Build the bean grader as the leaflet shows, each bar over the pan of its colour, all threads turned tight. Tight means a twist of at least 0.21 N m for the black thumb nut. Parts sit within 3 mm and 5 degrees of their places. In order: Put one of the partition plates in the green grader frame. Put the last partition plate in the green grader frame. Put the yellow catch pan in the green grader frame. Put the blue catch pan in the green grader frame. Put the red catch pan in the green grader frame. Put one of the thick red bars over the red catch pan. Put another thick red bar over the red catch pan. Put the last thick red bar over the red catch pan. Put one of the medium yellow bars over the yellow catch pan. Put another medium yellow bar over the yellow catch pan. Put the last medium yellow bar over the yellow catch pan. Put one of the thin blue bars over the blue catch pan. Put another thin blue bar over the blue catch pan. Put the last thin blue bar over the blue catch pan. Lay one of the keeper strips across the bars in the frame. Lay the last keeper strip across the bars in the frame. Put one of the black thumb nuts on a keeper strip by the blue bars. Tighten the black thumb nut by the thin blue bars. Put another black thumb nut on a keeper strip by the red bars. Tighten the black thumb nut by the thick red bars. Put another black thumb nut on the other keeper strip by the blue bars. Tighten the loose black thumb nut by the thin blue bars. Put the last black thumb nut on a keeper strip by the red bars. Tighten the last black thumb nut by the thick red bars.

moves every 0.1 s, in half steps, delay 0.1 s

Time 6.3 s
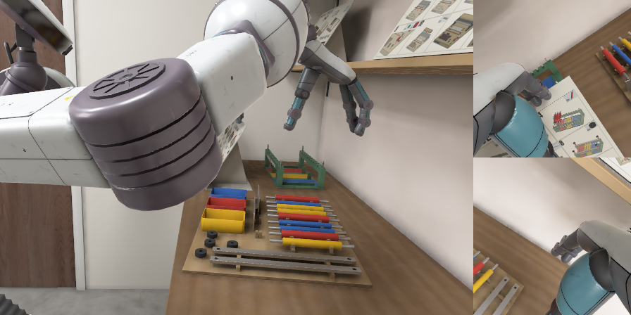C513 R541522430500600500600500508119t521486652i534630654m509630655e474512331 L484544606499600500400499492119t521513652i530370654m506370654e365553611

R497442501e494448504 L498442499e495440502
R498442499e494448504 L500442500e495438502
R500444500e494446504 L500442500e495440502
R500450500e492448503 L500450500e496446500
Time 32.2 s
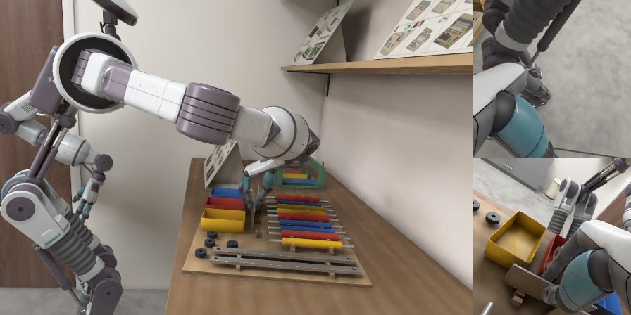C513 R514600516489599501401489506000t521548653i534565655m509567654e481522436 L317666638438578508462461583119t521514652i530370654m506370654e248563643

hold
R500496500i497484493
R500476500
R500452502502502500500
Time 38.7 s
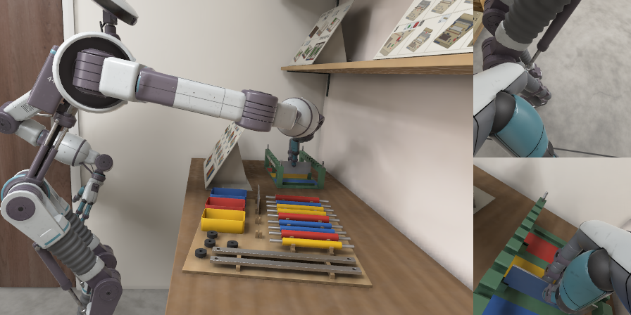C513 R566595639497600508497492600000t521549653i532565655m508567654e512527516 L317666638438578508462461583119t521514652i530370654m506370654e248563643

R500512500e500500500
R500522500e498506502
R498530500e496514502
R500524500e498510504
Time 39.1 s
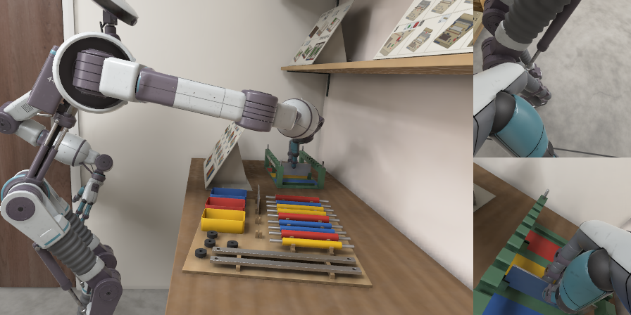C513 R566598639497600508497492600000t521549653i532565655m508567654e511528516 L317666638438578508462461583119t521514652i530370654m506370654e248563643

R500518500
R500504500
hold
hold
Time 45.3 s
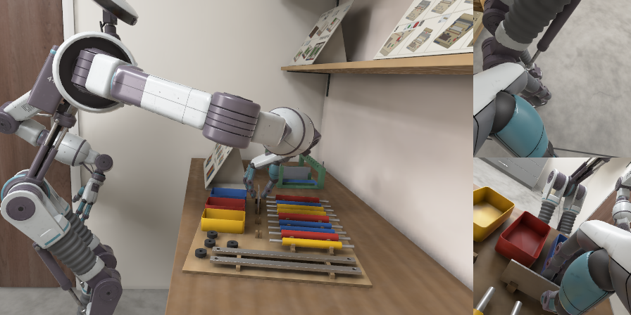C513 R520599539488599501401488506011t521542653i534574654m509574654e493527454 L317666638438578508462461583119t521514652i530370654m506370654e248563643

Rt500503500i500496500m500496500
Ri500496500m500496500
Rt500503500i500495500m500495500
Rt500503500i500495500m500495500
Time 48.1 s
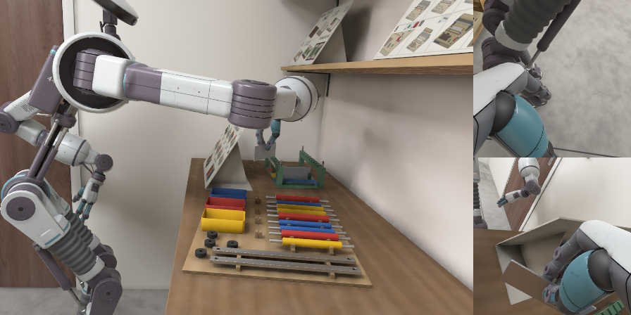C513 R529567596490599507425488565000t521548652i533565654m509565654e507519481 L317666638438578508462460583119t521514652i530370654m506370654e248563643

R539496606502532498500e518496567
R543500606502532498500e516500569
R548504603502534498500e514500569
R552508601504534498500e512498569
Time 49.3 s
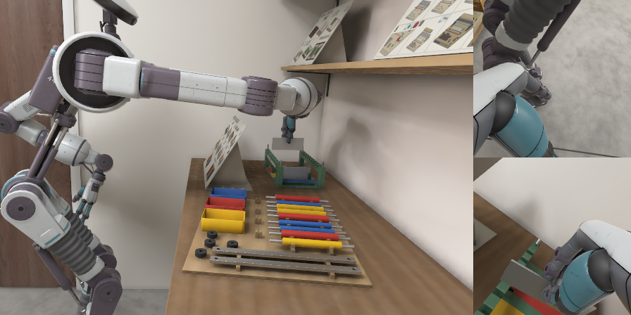C513 R561571656497599512483487598000t521548652i533565654m509565654e512516527 L317666638438578508462460583119t521514652i530370654m506370654e248563643

R526538538500516496500
R513522515500508496500
hold
hold
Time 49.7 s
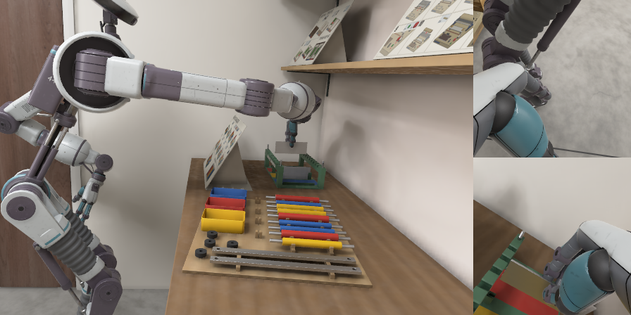C513 R566577663499599512492488599000t521548652i533565654m509565654e511518538 L317666638438578508462461583119t521514652i530370654m506370654e248563643

hold
R500514502500500500500
R500526502500500502500
R500540502
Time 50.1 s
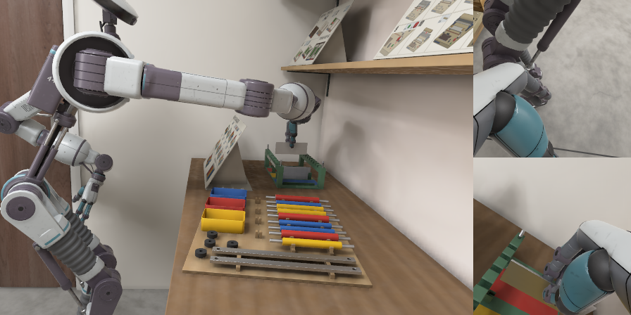C513 R566580663499599512492488599000t521548652i533565654m509565654e511520538 L317666638438578508462461583119t521514652i530370654m506370654e248563643

R500546500500500502500
R498556500
R500556502e495524512
R500544500e499516510
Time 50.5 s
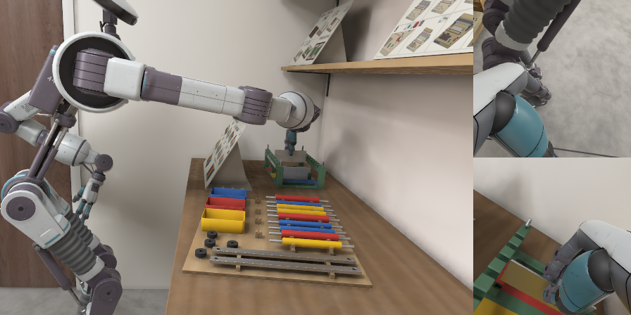C513 R566589663498599512492488599000t521548652i533565654m509565654e510525539 L317666638438578508462460583119t521514652i530370654m506370654e248563643

R500526500e498510504
R500516500e498510502
R500512500
hold
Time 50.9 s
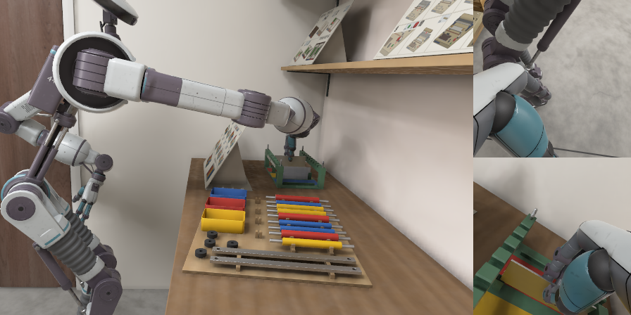C513 R566595663498599512492488599000t521548652i533565654m509565654e509528541 L317666638438578508462461583119t521514652i530370654m506370654e248563643

R500502500
hold
hold
R500512500
R500524500
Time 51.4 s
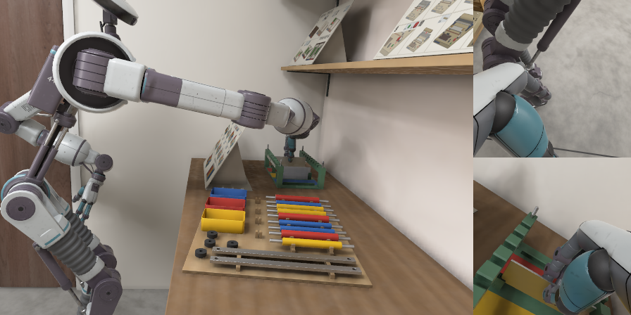C513 R566596663498599512492488599000t521548652i533565654m509565654e509529541 L317666638438578508462461583119t521514652i530370654m506370654e248563643

R500530500
R500524500
R498516500
hold
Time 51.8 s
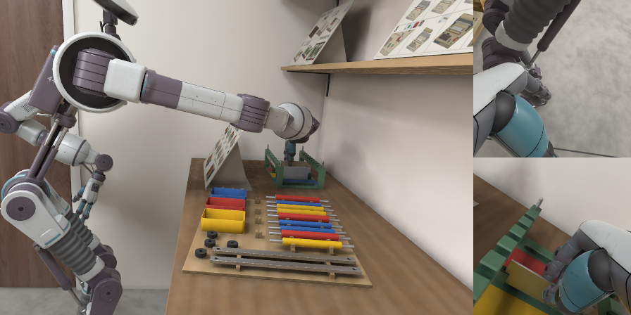C513 R566601663498599512492488599000t521548652i533565654m509565654e508531542 L317666638438578508462461583119t521514652i530370654m506370654e248563643

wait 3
Rt502514495i498493497m499494497
Rt499500500i500499500m500499500
Rt500499500i500501500m500501500
hold
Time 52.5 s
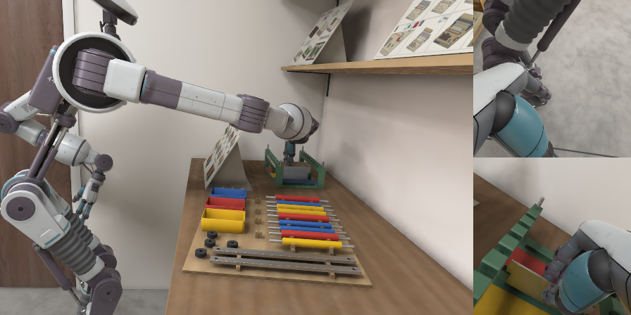C513 R565601663498599512492488599000t521546653i534566655m509566654e508532542 L317666638438578508462461583119t521514652i530370654m506370654e248563643

Rt500500499i500501500m500501500
Ri500501500m500501500
Rt500496500i500506500m500505500
Rt500490501i501513501m500512500
Ri500510500m500510500
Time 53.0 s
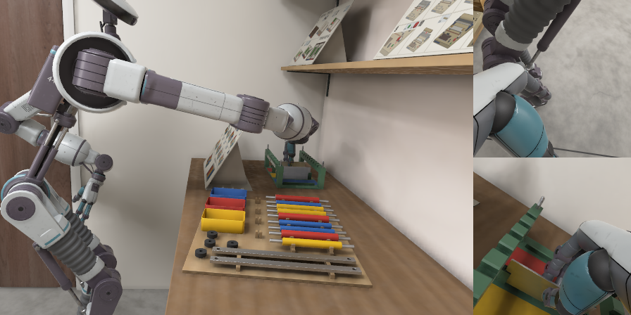C513 R565601663498599512492488599005t521544652i534570654m509570654e508532542 L317666638438578508462461583119t521514652i530370654m506370654e248563643

Rt500495501m500506500
Rt500501500i500500499
Rt500502500
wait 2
R500472500i500501500
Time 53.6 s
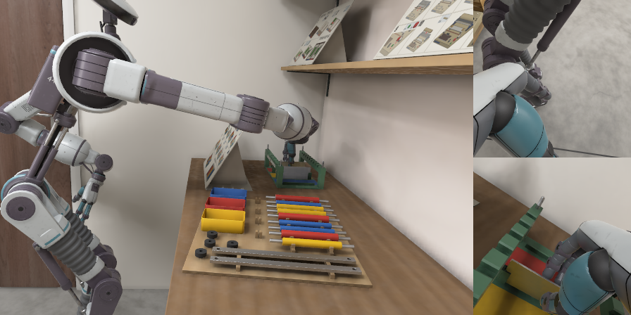C513 R565601663498599512492488599019t521538653i534577654m509578654e508532542 L317666638438578508462461583119t521514652i530370654m506370654e248563643

R500442498498498500500t501504499i499499500m500499500
R500412492500496500500t500501500i500500501e513450483
R495404480500490500500t500502500i499500500e514446473
R485410455500484500500t500506499i500498499m500497499
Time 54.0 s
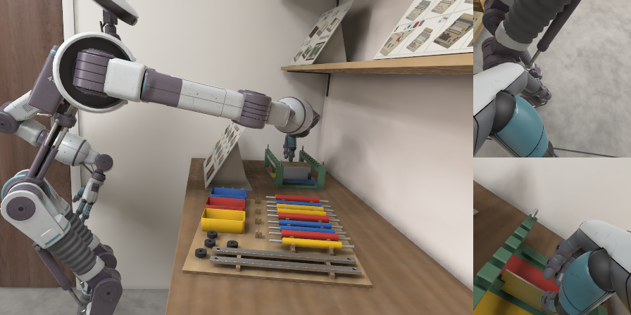C513 R565591662498599512491488599016t522540653i534577654m509577654e509527540 L317666638438578508462461583119t521514652i530370654m506370654e248563643

R476430431500478502500t500499500i500499500m500500501
R472456408500476502500t500503499i500497499m500498499
R468478398500474502500t500496501i500500501m500501501e506494405
R463494394498474502500t500498501
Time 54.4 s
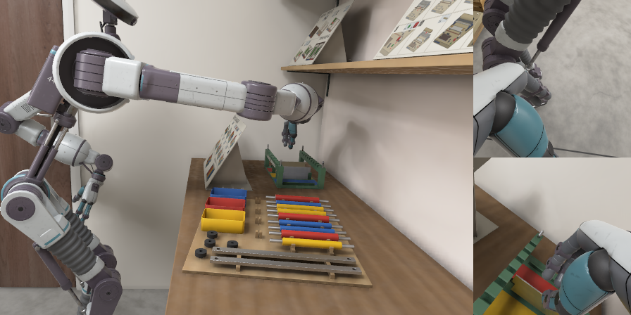C513 R560575647497599512475488596013t521542652i533575654m509576654e513520520 L317666638438578508462461583119t521514652i530370654m506370654e248563643

R463496394498474502500
R463500392498474502500
R463498392500476502500e490506408
R463498394500476504500e489500415
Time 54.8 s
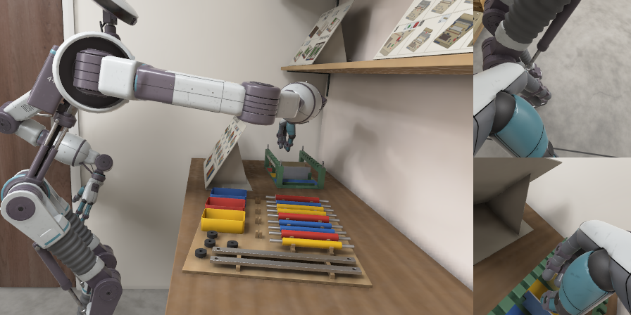C513 R552574625496599511458489590016t521540653i533576655m509577655e511521500 L317666638438578508461461583119t521514652i530370654m506370654e248563643

R463500394498474504500e485500421
R463502394498474502500e483502425
R465502394498474502500e479502425
R463504392498474504500e478504427
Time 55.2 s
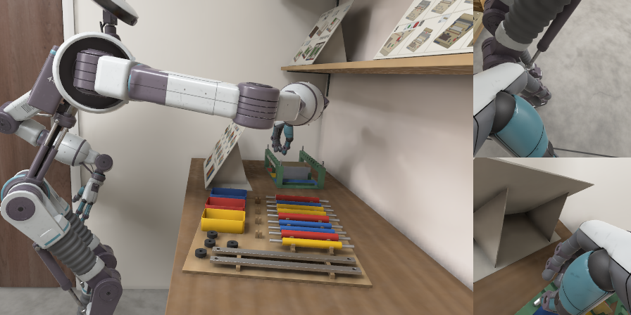C513 R545574605495599510445489582016t521540653i533576655m509577655e509521487 L317666638438578508461461583119t521514652i530370654m506370654e248563643

R463504392498474504500e475500427
R463506394498474502500e474498429
R465506394498474502500e472500434
R463508394498476502500e468498432
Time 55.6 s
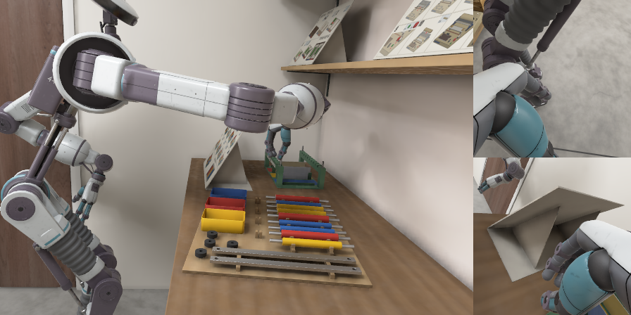C513 R538575583493599509431489571016t521540653i533576655m509577655e503521471 L317666638438578508462461583119t521514652i530370654m506370654e248563643

R463512394498476502500e466496432
R463512394498474502500e466496436
R463512394498474502500e464496438
R465514394498474502500e462496440
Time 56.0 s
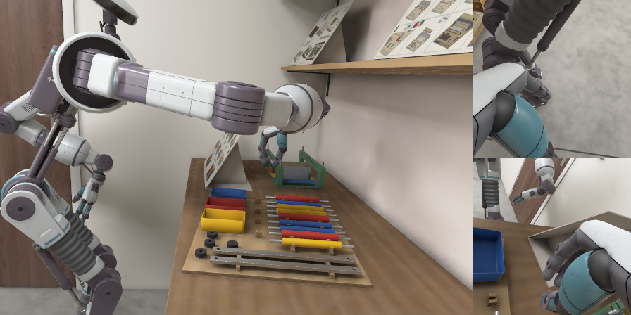C513 R529576559492599507418489556016t521540653i533576655m509577655e494520453 L317666638438578508462461583119t521514652i530370654m506370654e248563643

R465518394498474502500e460496442
R463522394498474502500e458494442
R464522396498476502500
R464522396498476502500
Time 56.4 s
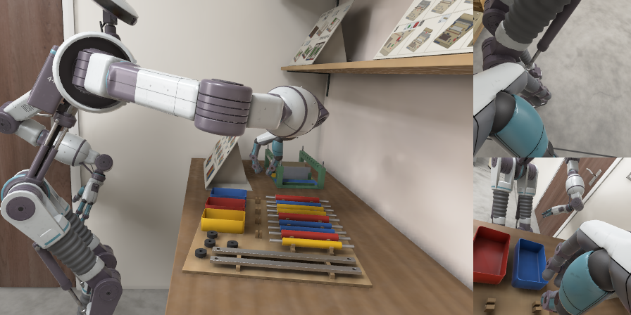C513 R521580537491599506409489540016t521540653i533576655m509577655e485518440 L317666638438578508462461583119t521514652i530370654m506370654e248563643

R466522396498474502500
R466522396498474502500
R466522396498474502500
R464524396498476502500
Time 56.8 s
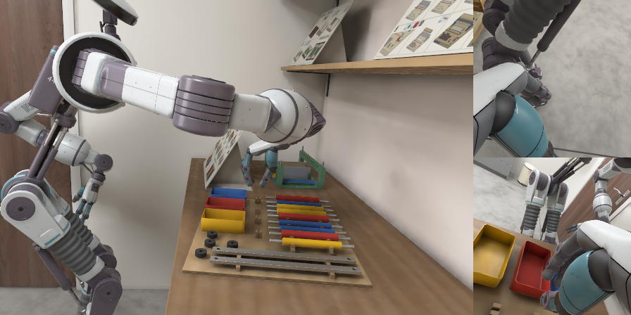C513 R515584518490599504404489525016t521540653i533576655m509577655e477518432 L317666638438578508461461583119t521514652i530370654m506370654e248563643

R466526400498476500500
R473536420498480500500
R481542445498484502500
R490532473498490502500
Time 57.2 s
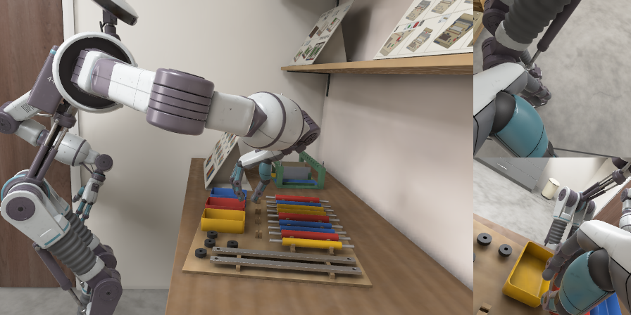C513 R508589498489599502401489510016t521540653i533576655m509577655e467516423 L317666638438578508461461583119t521514652i530370654m506370654e248563643

hold
hold
hold
R500514498
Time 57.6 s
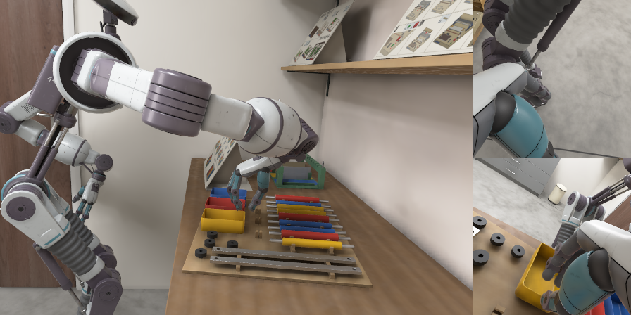C513 R507593495488599501401488505016t521540653i533576655m509577655e466516422 L317666638438578508462461583119t521514652i530370654m506370654e248563643

R500530498500502500500
R500538500e506504506
R500536500e506502506
R502530502e504502504
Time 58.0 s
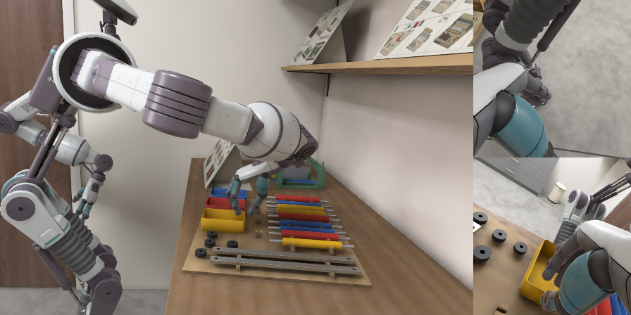C513 R507598494488599501401488506016t521540653i533576655m509577655e467517422 L317666638438578508462460583119t521514652i530370654m506370654e248563643

R500526500
R500516500
hold
hold
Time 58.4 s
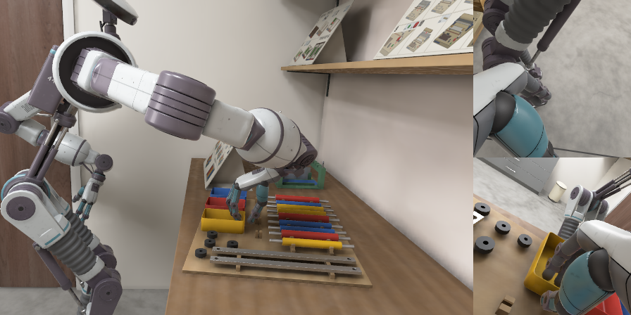C513 R507604494488599501401488506016t521540653i533576655m509577655e468518423 L317666638438578508462461583119t521514652i530370654m506370654e248563643

hold
Rt500504500i500496500m500496500
Rt500506500i500494500m500494500
Ri500494500
Rt500505500i500494500m500494500
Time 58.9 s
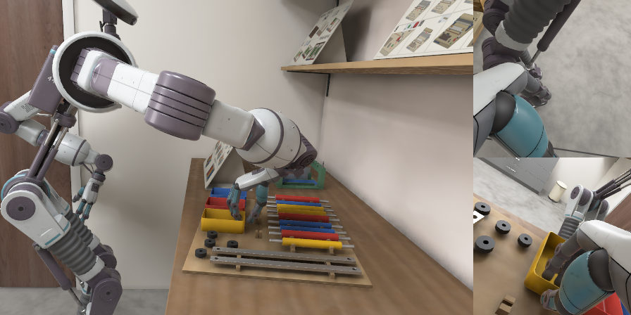C513 R507604494488599501401488506010t521543653i534573655m509574655e468518423 L317666638438578508462461583119t521514652i530370654m506370654e248563643

Rt500505500i500494500m500494500
Rt500505500i500494500m500494500
Rt500501499i500498499m500499499
Rt501512496i499494497m499495497
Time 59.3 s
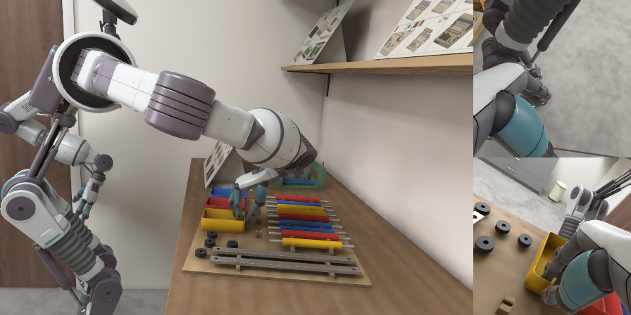C513 R507603494488599501401488506000t521547654i534567656m509568655e468518423 L317666638438578508462461583119t521514652i530370654m506370654e248563643

R500488500t503523491i497489495m499490494
R500466502500504500500t504530487i496486494m498486493
R500442506500512498500
R503428512500526496500i497485494m499486493
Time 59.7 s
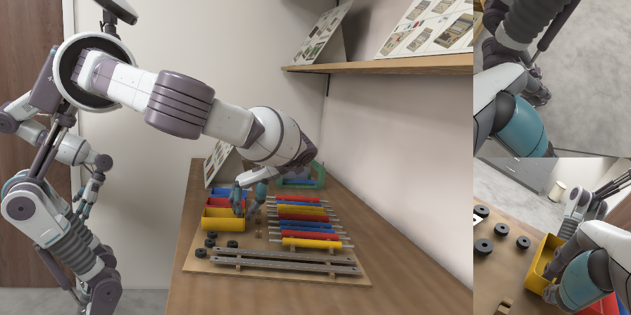C513 R507600495488599501401488507000t521549653i533566655m509567654e467517423 L317666638438578508462460583119t521514652i530370654m506370654e248563643

R505422520500536494500t504528488
R508424530500540494500
R510432539500540496500
R513440549500540496500
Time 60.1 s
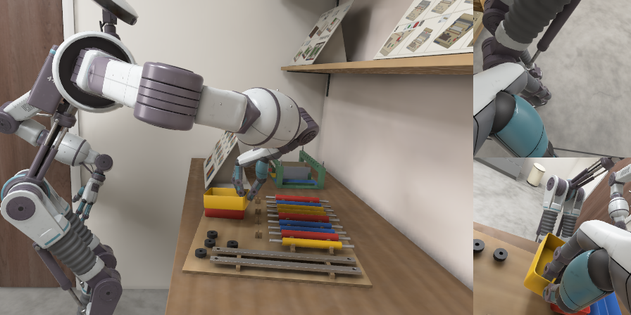C513 R508585499493600502405493529000t522549653i534566655m510567654e463513419 L317666638438578508462460583119t521514652i530370654m506370654e248563643

R518448559500540494500
R520456567498540494500
R521466573498540496500
R521474575498540496500
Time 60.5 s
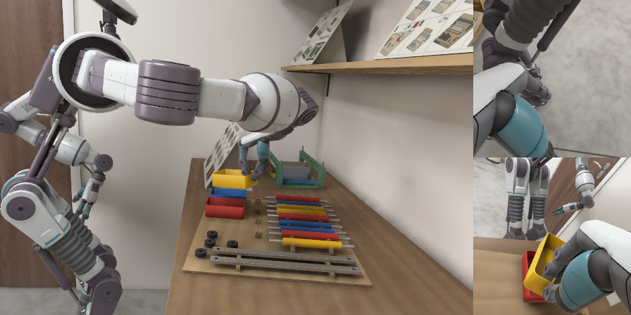C513 R511574510498600502417497556000t522549653i534566655m510567654e463511419 L317666638438578508462460583119t521514652i530370654m506370654e248563643

R523480577498540494500e521496515
R525484579498540494500e523496517
R523486581498538494500e530500524
R523486581498538496500e527502522
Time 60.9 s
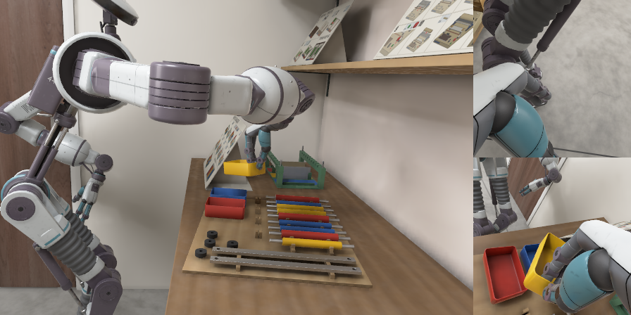C513 R516569526501600499436502577000t522549653i534566655m511567654e468511423 L317666638438578508462460583119t521514652i530370654m506370654e248563643

R525488581498540496500e532502528
R525488579498540496500e534500532
R523490581496540496500
R525490581496540496500
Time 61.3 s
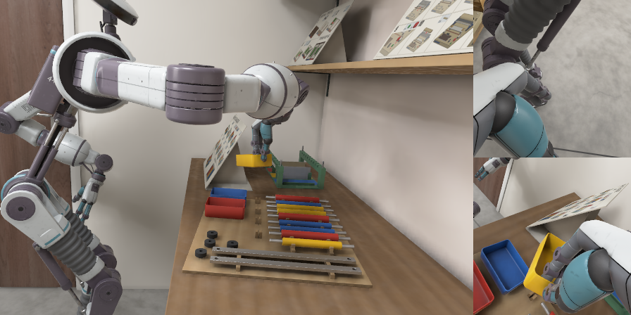C513 R522566544502600494464506593000t522549653i534566655m510567654e478512431 L317666638438578508462460583119t521514652i530370654m506370654e248563643

R525492581496540496500
R525492581496540496500
R525492581496540496500
R525492583496538496500e546492557
